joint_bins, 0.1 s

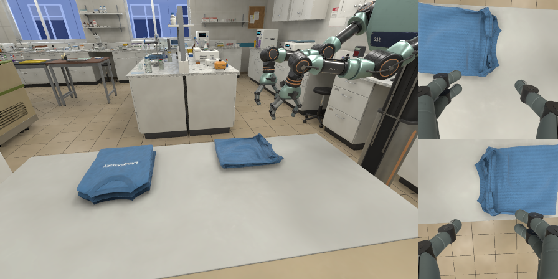R joints 50 -10 46 5 -95 8, 651 -91 1058, 0 21 -98, 100 1 0, 80, tips 0 -49 146, 12 48 147, -12 47 146. L joints 50 -9 47 6 -95 8, 651 101 1059, 0 -21 -98, -100 0 0, 80, tips 0 49 146, 12 -48 147, -12 -48 147. Torso joints 912. Base. Camera 1102 918 1412, -12 -87 -48, -99 14 -1

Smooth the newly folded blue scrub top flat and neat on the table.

128 128 128 128 129 128 162 128 128 128 128 128 128 128 128 128 128 128 127 128 129 128 163 128 128 128 128 128 128 128 128 128 121 128 128 128
